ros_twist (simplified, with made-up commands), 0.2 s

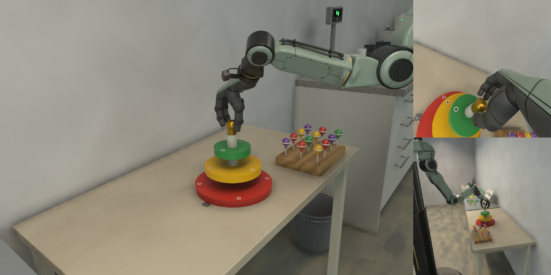R 537 426 220, 1 0 -100, 99 -17 1, 46, tips 18 23 148, 31 88 150, 8 88 150, -14 50 75. Camera -224 1068 547, 76 -55 -35, -60 -80 -6

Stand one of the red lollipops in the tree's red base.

twist: {linear: {x: 0.001, y: 0.000, z: 0.004}, angular: {x: 0.00, y: 0.00, z: 0.00}}
gripper: {position: 0.045}
thumb: {thumb_x: 0.001, thumb_y: 0.005, thumb_z: 0.000}
index: {index_x: 0.000, index_y: 0.000, index_z: 0.000}
middle: {middle_x: 0.000, middle_y: 0.000, middle_z: 0.000}
ring: {ring_x: 0.000, ring_y: -0.008, ring_z: 0.011}
